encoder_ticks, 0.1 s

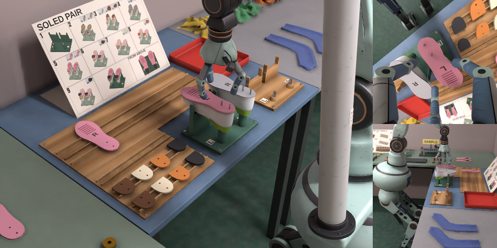R joints -1 3 128 0 39 -26, 335 7 163, 1 0 -100, 89 45 1, 78, tips 0 -47 147, 41 23 147, -41 24 147. Torso joints 223. Base. Camera -301 861 849, 52 -60 -61, -75 -66 1
2036,2079,3505,2048,2487,1752,78,0,-47,147,41,23,147,-41,24,147,223,0,0,2048

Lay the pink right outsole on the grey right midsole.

2008,2092,3466,2041,2515,1786,78,0,-47,147,41,24,147,-41,24,147,223,0,0,2048
